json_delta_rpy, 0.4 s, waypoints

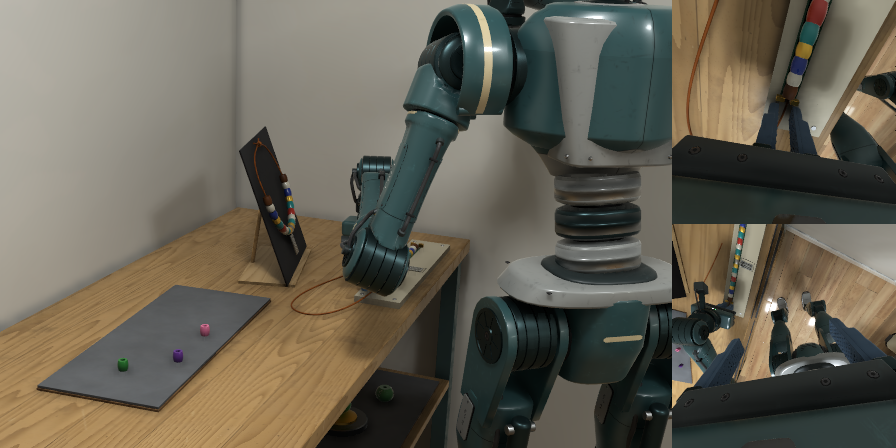R 284 49 361, 0 0 -100, 0 -100 0, 110. L 280 268 27, -1 -1 -100, -52 -85 1, 15. Base. Camera -1216 732 601, 93 -24 -28, -24 -97 4

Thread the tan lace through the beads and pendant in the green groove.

{"right": {"position": {"x": -0.1, "y": 0.1, "z": 0.0}}, "left": {"position": {"x": -2.2, "y": 4.2, "z": 12.5}, "rotation": {"roll": 0.3, "pitch": 0.0, "yaw": -2.6}, "grip": 0.25}, "base": {"forward": -0.1, "left": 0.0, "turn_left": 0.0}}
